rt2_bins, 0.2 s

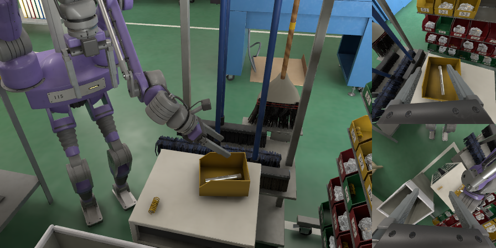R 524 -28 375, 0 0 -100, 0 100 0, 80. L 645 279 134, 25 68 -69, 93 -36 -1, 67. Camera 1203 -167 751, -69 40 -60, 51 86 -2

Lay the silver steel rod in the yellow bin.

0 128 128 128 128 128 128 0 114 135 146 129 128 128 0
